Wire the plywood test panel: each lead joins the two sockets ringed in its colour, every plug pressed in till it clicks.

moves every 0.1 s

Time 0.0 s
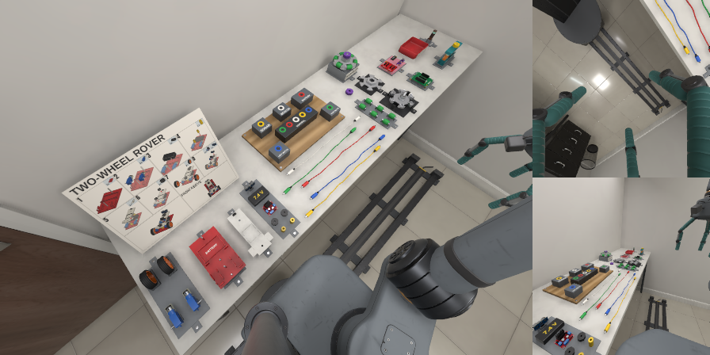C563 R640626313500600500433500574128e595543276

R500500500500500500460
R500499500500500500460
R500498500500500500460
R500498500500500500460
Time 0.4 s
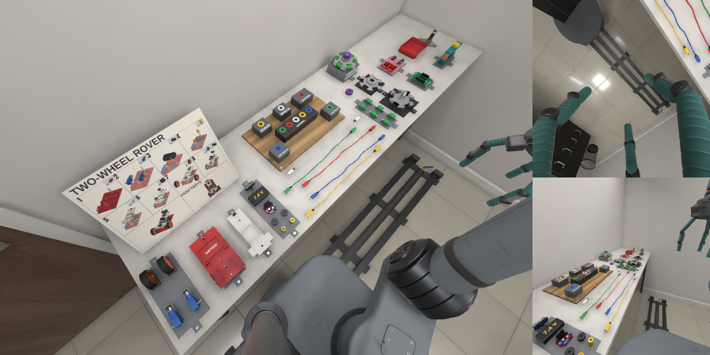C563 R640625313500600500433500574109e594543276

R500499500500500500460
R500499500500500500460
R500500500500500500460
R500500500500500500460
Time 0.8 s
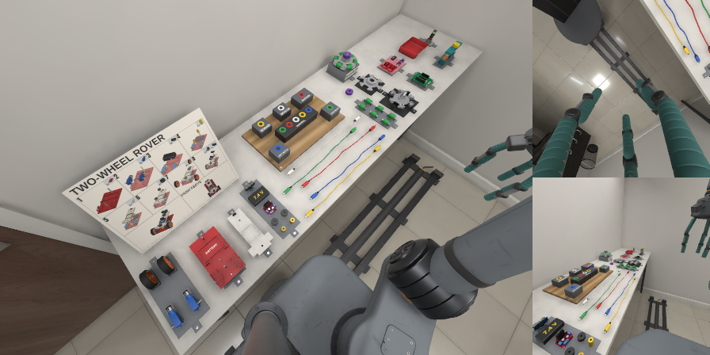C563 R640625313500600500433500574073e594542276

R500500500500500500460 B501500501
R500500500500500500460 B505500507
R500500501500500500462 B513500517
B522500528
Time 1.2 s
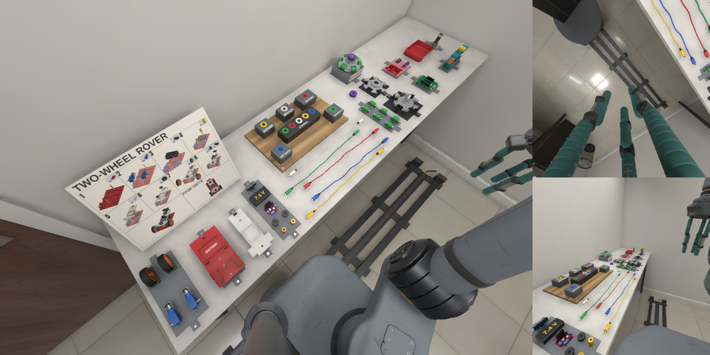C563 R640625314501600500433500574037e595542275

B531500539
B539499549
B546496558
B552494565
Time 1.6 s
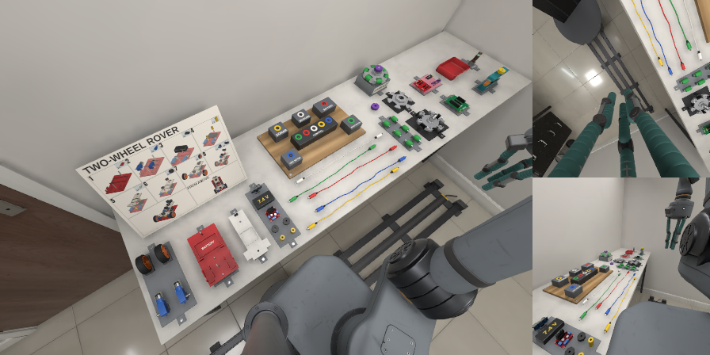C563 R640625314500600500433500574021e594542273

B556491570
R500501501 B559487574
B561484577
B560480577
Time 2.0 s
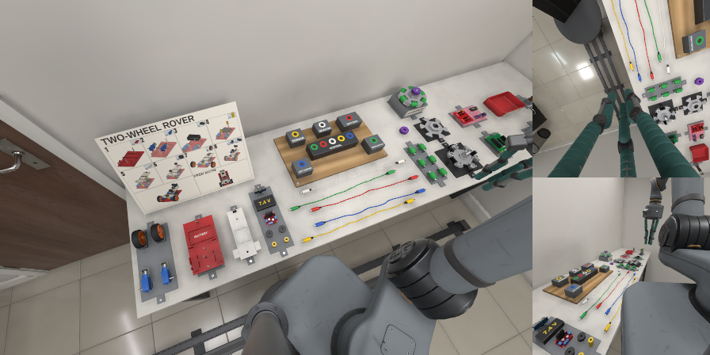C563 R640625313500600500433500574021e593543273

B557477576
B553475573
B548473568
B542474562
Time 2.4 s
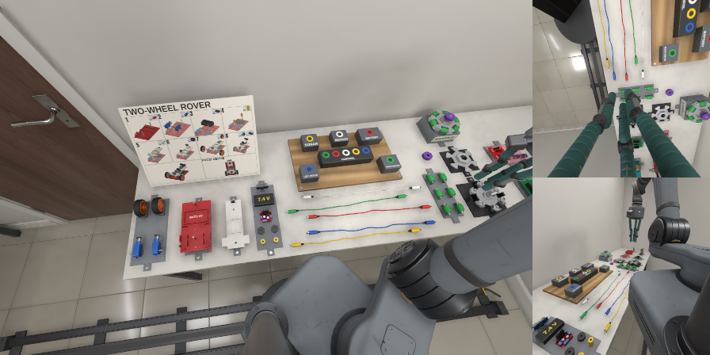C563 R639625313500600500433500574021e593543274

B535476555
B528478546
B521482536
B514487525
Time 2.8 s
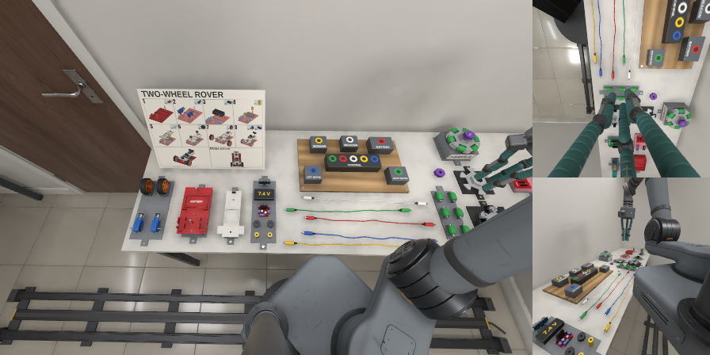C563 R639625313500600500433500574021e594543276

B507493513
hold
hold
hold
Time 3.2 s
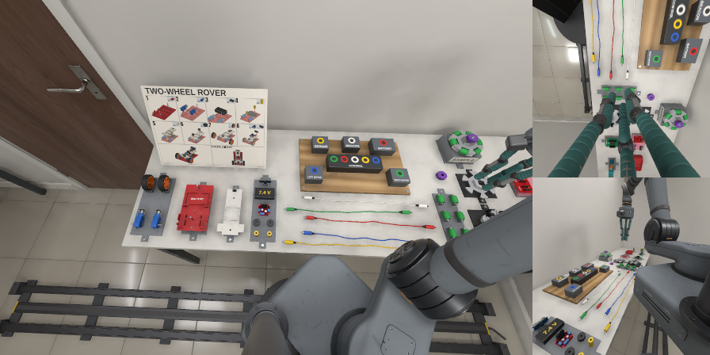C563 R640625313500600500433500574021e595542276

hold
hold
hold
R499501502500499501500
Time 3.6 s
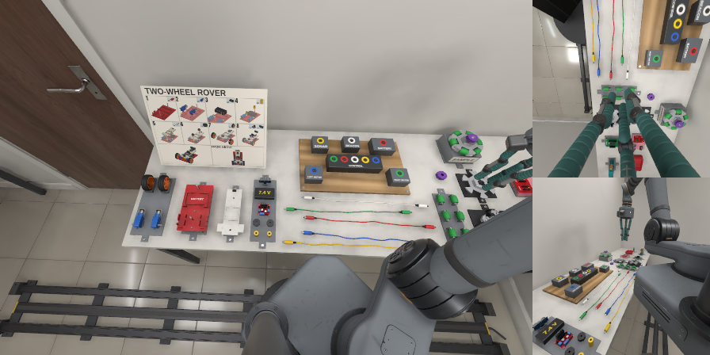C563 R640625313500600500433500574021e594542276

R498504504500498502500
R496507507501497502500
R494510510501496504500e508503502
R491512512501495505500e513504503
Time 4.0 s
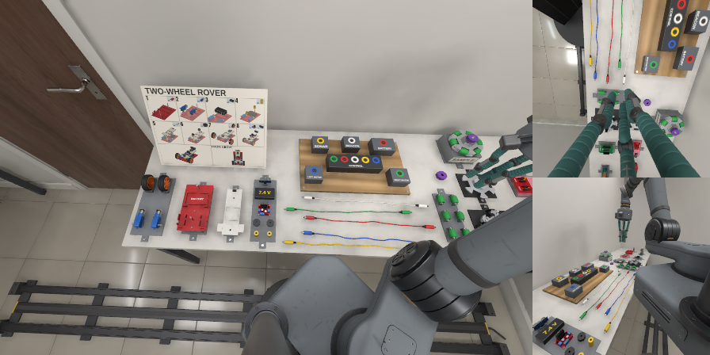C563 R637629317495600501429496570021e597544277

R490515513502494506500e514506503
R487517514502492507500e514507505
R483518516503491508500e515509506
R479520517504491510500e516510506
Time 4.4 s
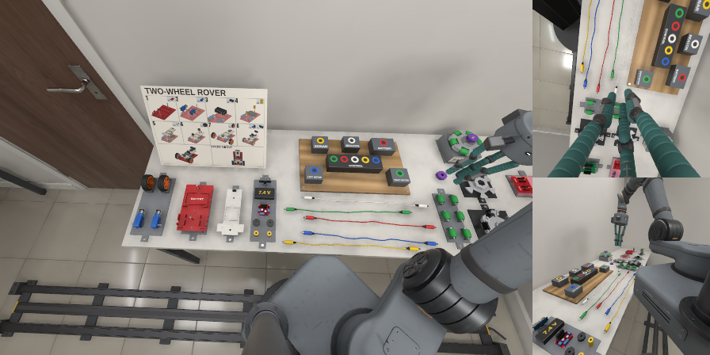C563 R631636324484599502422486561021e603547280

R475521517504491511500e516511507
R472521517504490511500e514512507
R467522517505489511500e513514507
R462521517506489512500e511516507
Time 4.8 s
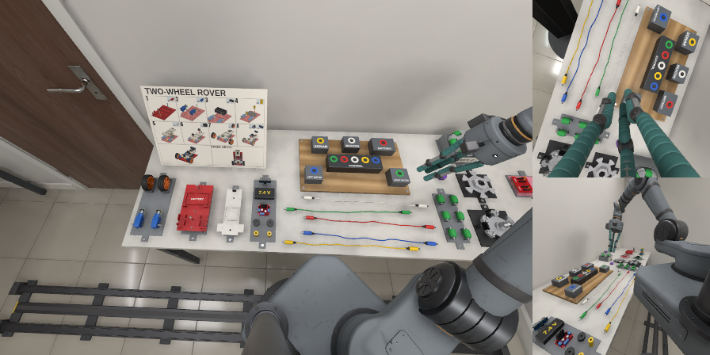C563 R617647331467594504417469547021e609553284

R458520516507489513500e509518507
R456520514508490514500e507518506
R454519512508491513500e503518504
R453518509507492512500e500519504
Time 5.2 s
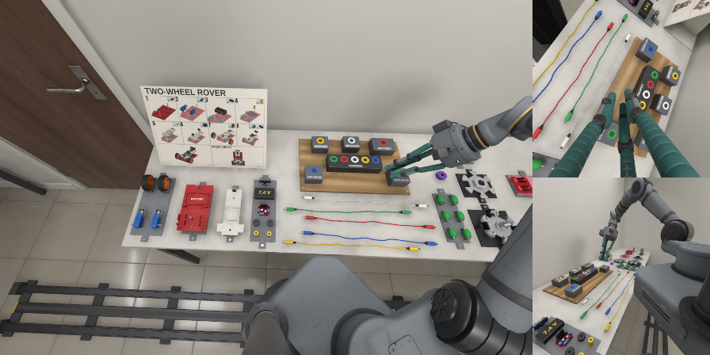C563 R597655337449586506419449530021e612561287

R453517505507492512500e498520503
R454516503507493512500e497521502
R456516500506495511500e495520501
R458515498505496509500e492518501
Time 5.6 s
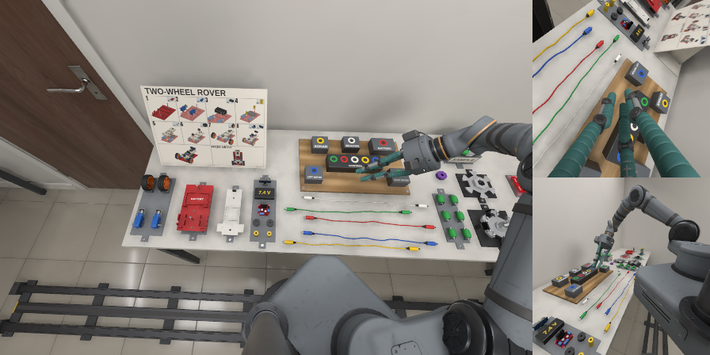C563 R577663338435575507426434517021e610570289

R461514496505496508500e491518498
R464513495504497507500e490517497
R469512494503498506500e491516498
R473511495503498505500e491514497
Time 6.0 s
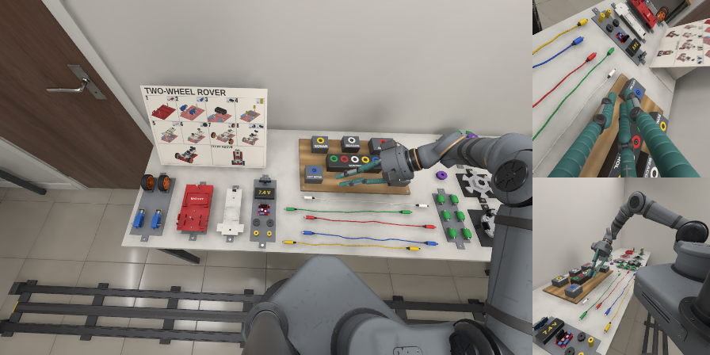C563 R562668335427568507433427510021e605577288

R478510495503498504500
R482508495502499504500
R487505497
R492503497500500501500
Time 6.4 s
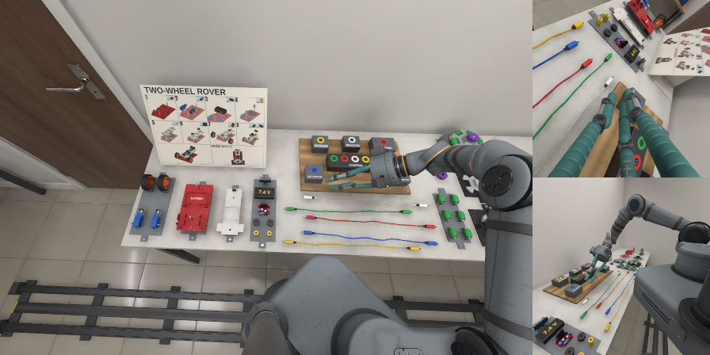C563 R554671334424565508436424507021e602580288

Re499504498
R500501500
hold
hold
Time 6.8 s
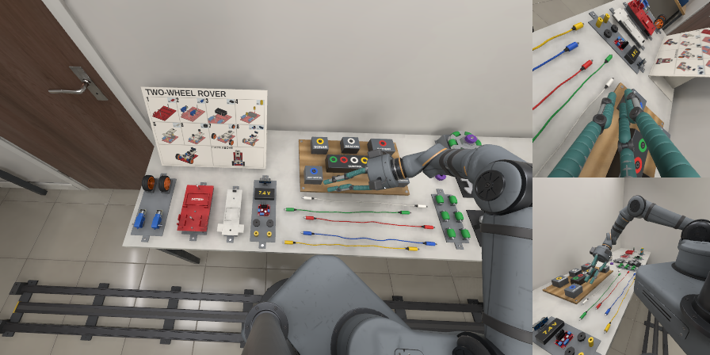C563 R554673333424565508436424507021e602583287

hold
hold
R491507495500499500500
R483516491500498500500
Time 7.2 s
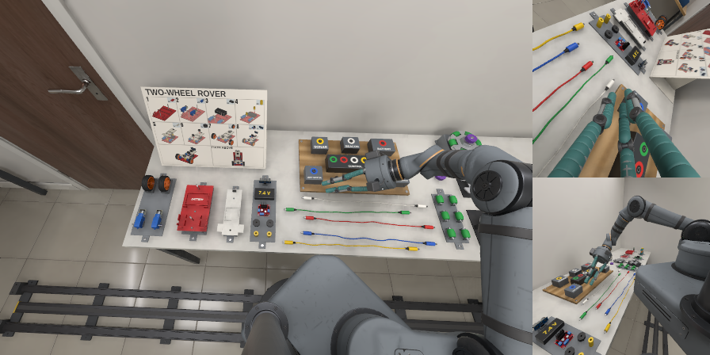C563 R551675332424564507436424506021e601583287

R477524489500497500500
R476527488
R483524492501499500500
R493519496501499500500
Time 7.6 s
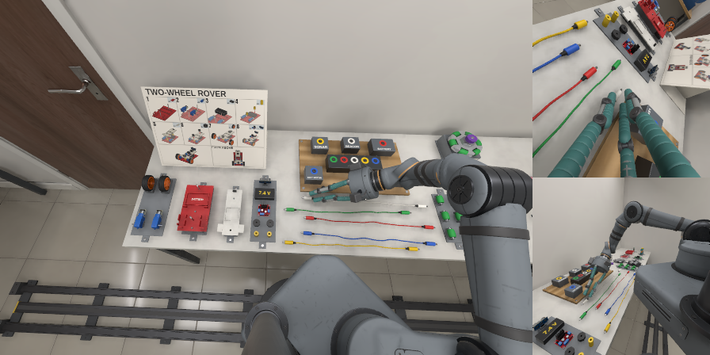C563 R543686328424564505436423504021e596590289

R499513499
R500509500
R500507500
R500507500
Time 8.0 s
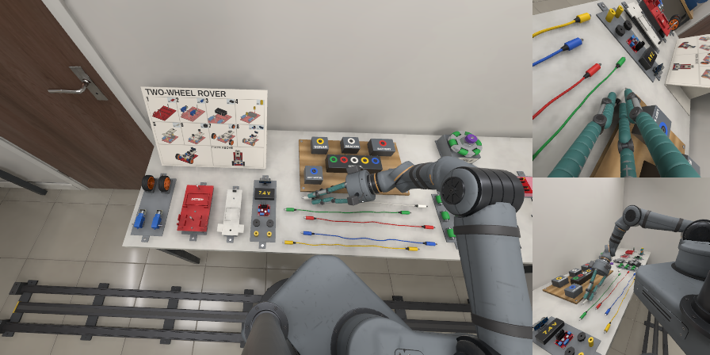C563 R543690328423564505436423504021e596593291

R500505500
hold
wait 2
R500503501500500500479
R500504501
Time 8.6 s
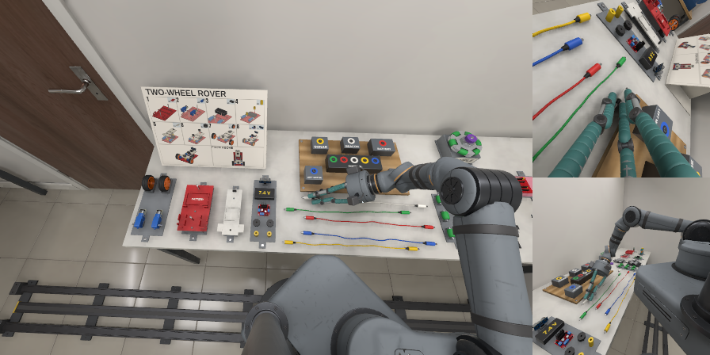C563 R543690328423564505437423504018e596594291

hold
R499503501
hold
hold
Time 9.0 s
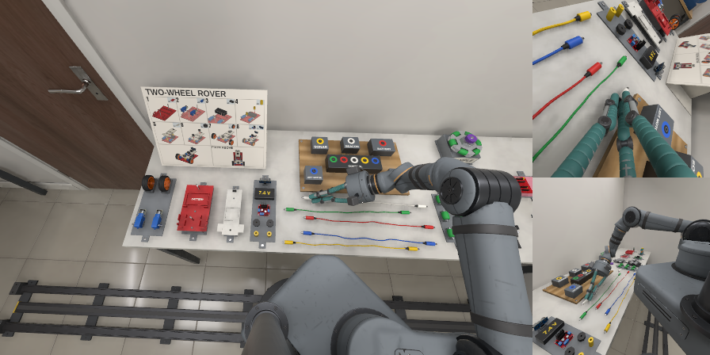C563 R543691328423564505436423504010e596595291

hold
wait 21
R499500501
R500491501501499498500
R501480500502498497500
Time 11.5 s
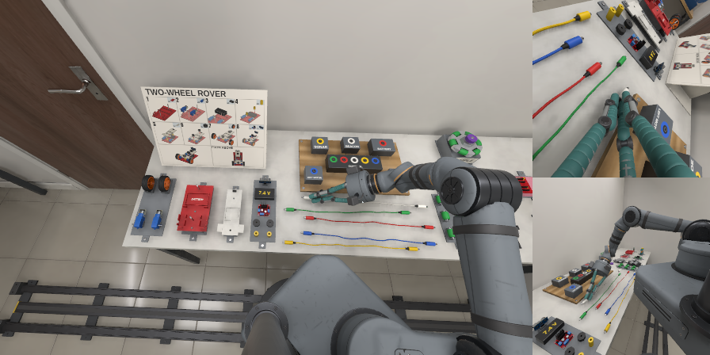C563 R543689328424565505436424503009e596593290

R504475500503496493500
R506477500505494489500
R508481501506492487500
R509483502507491486500
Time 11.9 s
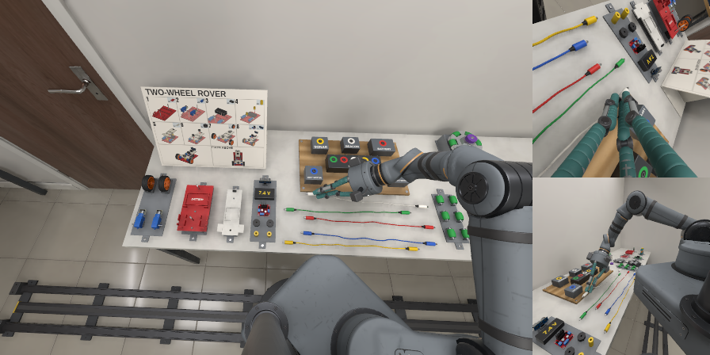C563 R546680328434575505425434492009e593579286

R510484502507491486500
R511485502507491486500
R512486502507491486500
R513487503507491486500
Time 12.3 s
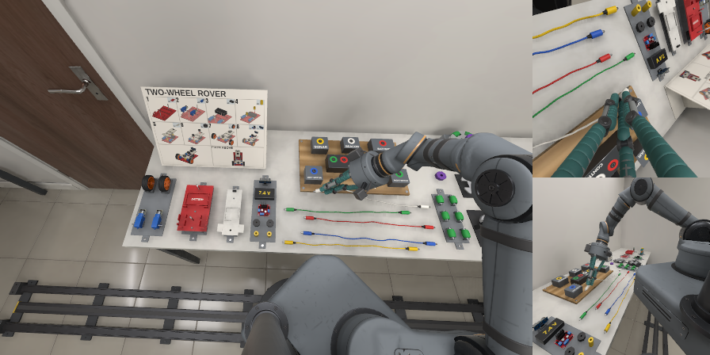C563 R550673329450587506415453475009e588568282

R514488504507492486500
R514489505507492486500
R514491507507491486500
R514492508508491485500
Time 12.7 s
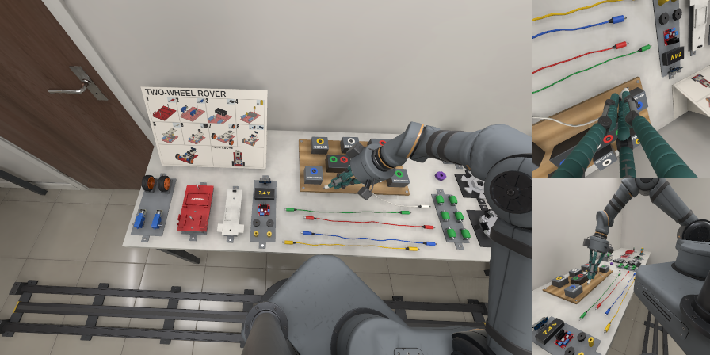C563 R557668332468594511412475459009e584561278

R515493509508492485500
R515493509507492486500e492495493
R515495510507492486500
R515497512508492485500
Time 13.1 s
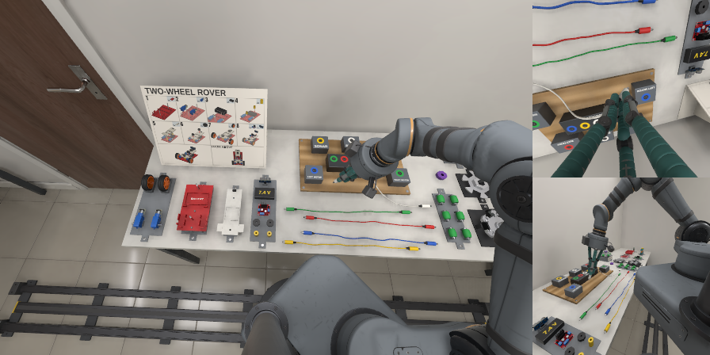C563 R563664336487597520415500447009e581556274

R514498513508492485500
R514499513507492486500
R514499513507492486500
R514500514508491485500
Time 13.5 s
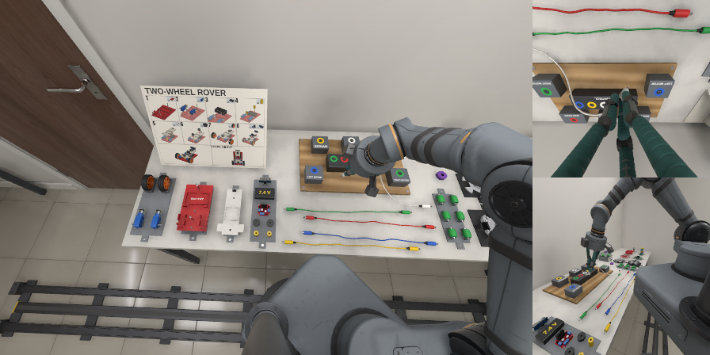C563 R570663341505595530425524438009e577556274

R514500514508491485500
R513500515508492486500
R513500516508492486500
R513501516507492485500
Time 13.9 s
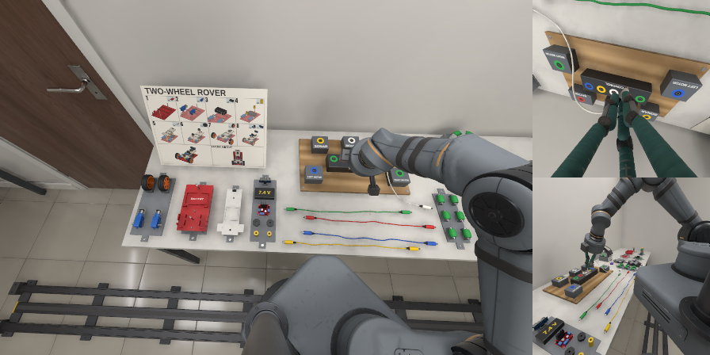C563 R575663348520588543441546433009e573561272

R513501517508492485500
R513502519508492487500
R512502519506494490500
R512501518504496494500
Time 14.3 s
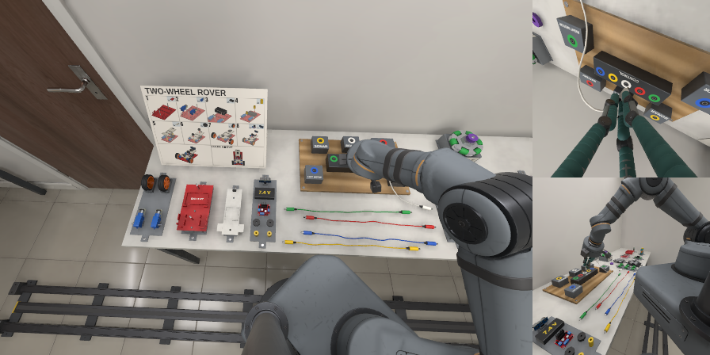C563 R580664356531578554459562433009e571568273

R508501512502498497500
hold
hold
hold
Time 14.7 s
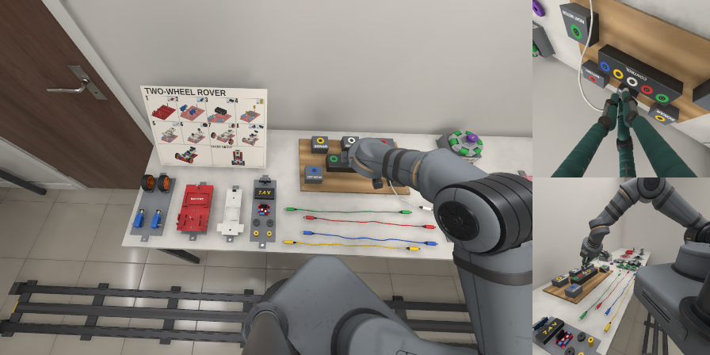C563 R582664359532576556462564434009e571570274

hold
hold
R499506503498500498500
R498511505497500496500
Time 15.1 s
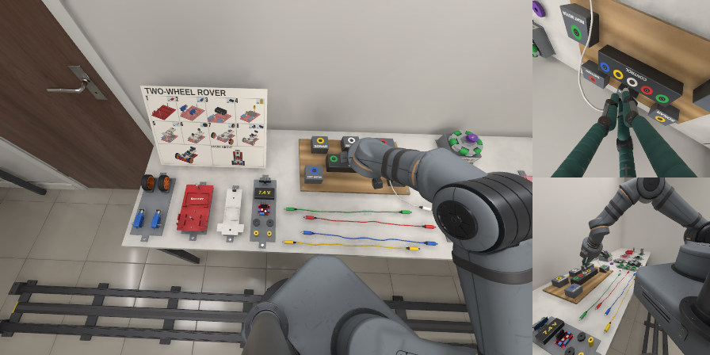C563 R582665360532577555462564433009e571571275

R499513505
R500511502500500498500
R501508500
R500507500500500500500
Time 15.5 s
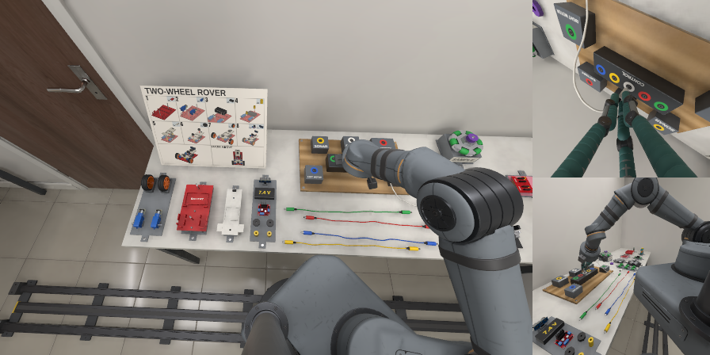C563 R582670361535576554464564432009e569575278

R499506500
R499507500
R500508500
R500510500
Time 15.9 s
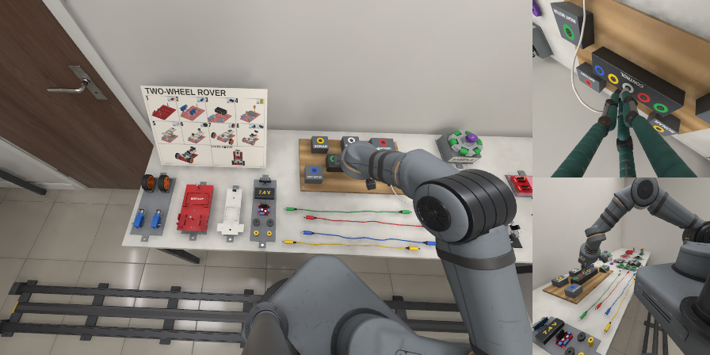C563 R582671361536576555464565433009e569576279

R500512499
R501513499
R501513498
hold
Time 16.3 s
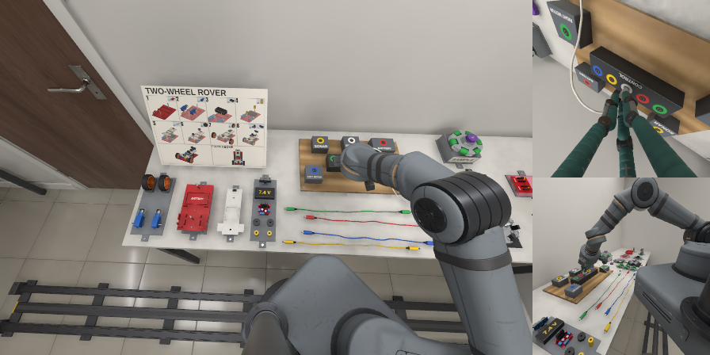C563 R582672362536575555465566433009e569578279

hold
hold
R501504499
R501499499
R501498499
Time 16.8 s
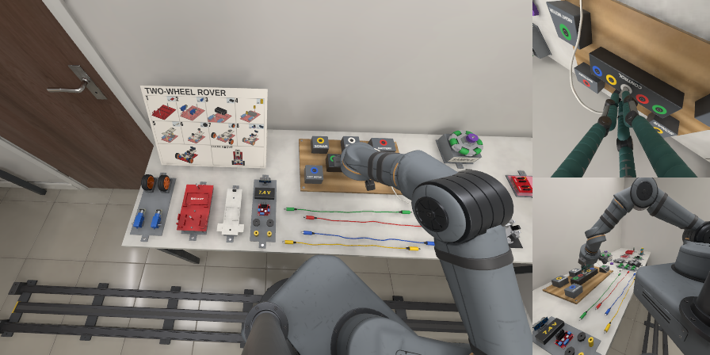C563 R582672361535576554464564432009e569576278

hold
hold
hold
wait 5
R500500500500500500500
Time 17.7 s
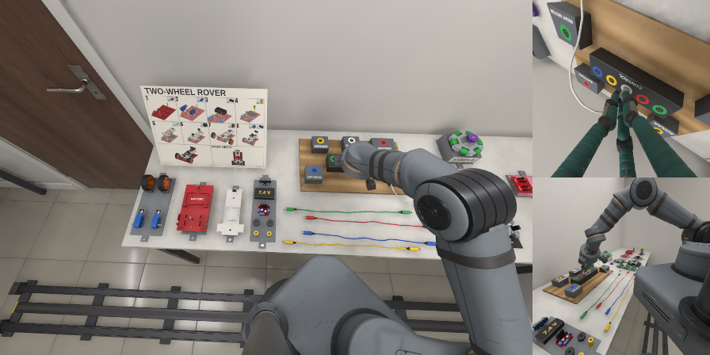C563 R582672361535577554464564432009e569576279

hold
hold
hold
R500500499500500500511
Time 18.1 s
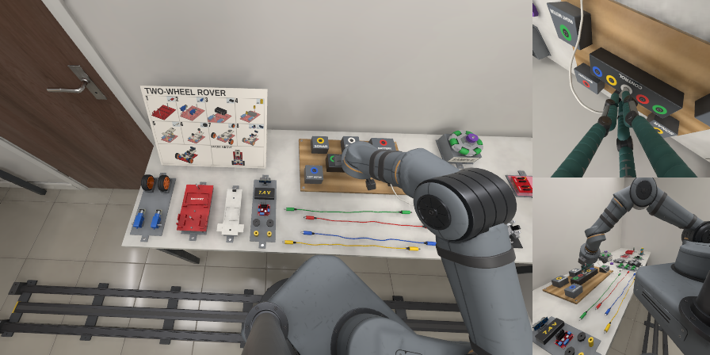C563 R582672361535577554464564432009e569576279

hold
hold
hold
hold
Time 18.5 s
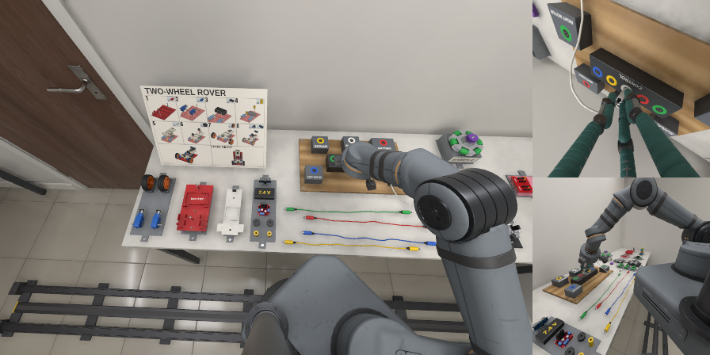C563 R582672361535577554464564432020e569576279

R498493496
R495483490
R498476482499502499500
R506475474496504497500
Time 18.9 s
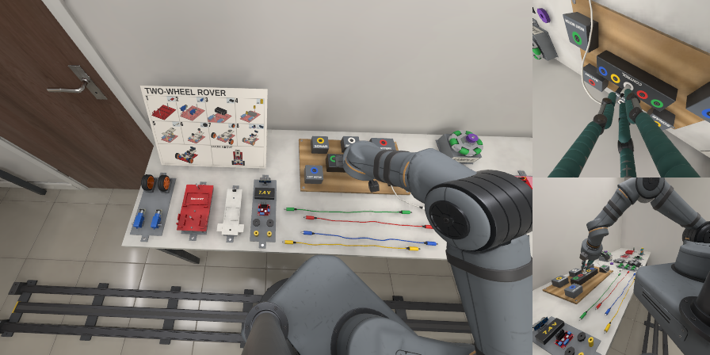C563 R581664355536577552464564432020e569570275

R516481470492507495500
R524490470489510493500
R529497472488512493500
R531500474488513492500
